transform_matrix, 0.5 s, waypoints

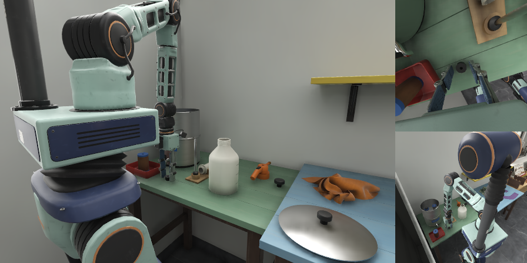R 347 195 26, 0 1 -100, 3 -100 -1, 48. Base. Camera -176 -486 388, 71 68 -20, 69 -72 -1
matrix: 1.000 0.027 0.005 0.347 0.027 -1.000 0.010 0.195 0.005 -0.010 -1.000 0.026; gripper: 0.048
base: 0.000 0.000 0.000

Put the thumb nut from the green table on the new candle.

matrix: 1.000 0.026 0.009 0.348 0.026 -1.000 0.001 0.195 0.009 -0.001 -1.000 0.023; gripper: 0.008
